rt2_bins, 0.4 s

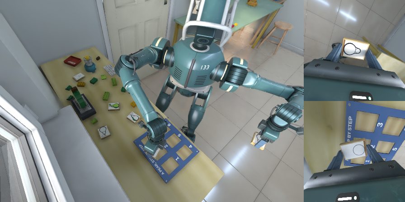R 527 -29 93, -1 1 -100, -99 10 1, 72. L 290 419 142, 2 8 -100, 97 -24 0, 72. Base. Camera 797 43 798, -59 -22 -78, -40 91 5

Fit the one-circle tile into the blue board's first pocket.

0 129 133 127 128 128 123 109 128 128 128 128 128 128 109 128 128 128
